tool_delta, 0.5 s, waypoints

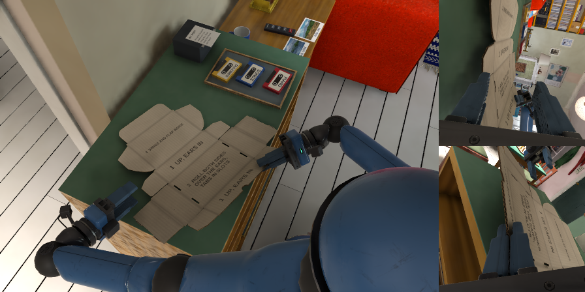R 119 839 451, -90 25 -36, -41 -78 48, 6. L -229 815 350, 59 24 77, 17 -97 18, 55. Base. Camera 903, 0 85 52, 100 0 0

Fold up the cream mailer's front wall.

R480565471525524531494 L497499513500502500500 B500500500
